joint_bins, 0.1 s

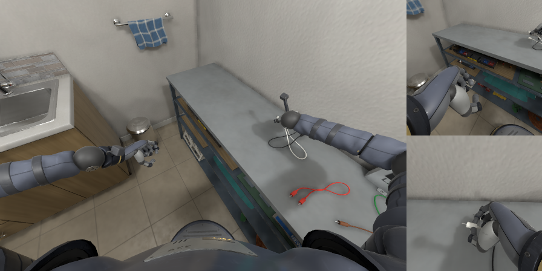R joints 64 60 -86 91 24 -65 142, 639 -433 61, 56 13 -82, 23 -97 0, 2, tips 17 34 107, 19 56 109, 6 45 62, -10 44 56, -22 43 50. L joints 74 78 -105 128 51 -20 69, 412 182 90, -10 -57 -82, -98 18 0, 13, tips 17 -27 107, 17 -67 107, 7 -44 74, -10 -40 66, -22 -39 60. Torso joints 751. Base. Head -2 52. Camera 126 -3 596, 62 -2 -79, -3 -100 0

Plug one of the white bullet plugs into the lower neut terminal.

130 135 131 140 131 118 128 0 128 128 128 128 128 128 128 128 128 128 128 128 128 128 128 128 128 128 128 128 128 128 36 128 128 128 128 128 128 128 128 128 128 128 128 128 128 128 128 128 128 128 128 128
